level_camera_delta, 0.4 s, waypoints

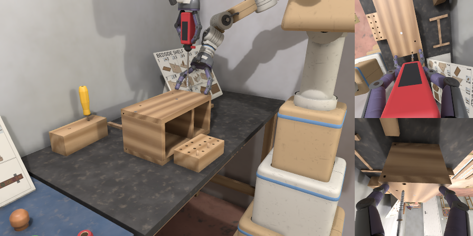R 54 266 1012, -37 75 -54, 82 0 -57, 110, tips 0 -63 146, 0 64 147. L 36 87 1029, -3 100 0, -69 -2 72, 34, tips 0 23 144, 0 -28 145. Base. Camera 430, 0 36 93, 100 0 0

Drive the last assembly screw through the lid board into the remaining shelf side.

R503513501502500498497t500498500i500496502 L496501498500500499485t500457472i500561454 B500500500
